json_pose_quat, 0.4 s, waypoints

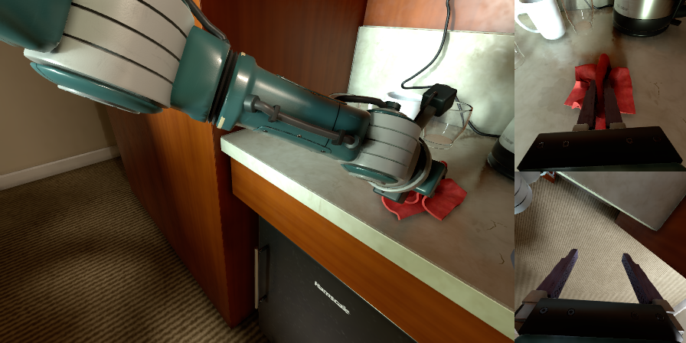R 348 6 941, 1 2 -100, 37 -93 -1, 80. L 573 174 818, 84 3 -55, 4 -100 1, 10. Camera 157 69 1053, 54 66 -53, 77 -64 0
{"right": {"position": [0.348, 0.006, 0.941], "rotation": [0.007, -0.982, -0.189, -0.006], "gripper": 0.080}, "left": {"position": [0.573, 0.174, 0.818], "rotation": [0.006, -0.879, -0.017, -0.476], "gripper": 0.010}}

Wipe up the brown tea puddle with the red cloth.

{"right": {"rotation": [0.008, -0.982, -0.189, -0.005]}, "left": {"position": [0.568, 0.259, 0.816], "rotation": [0.043, -0.876, -0.081, -0.473], "gripper": 0.006}}
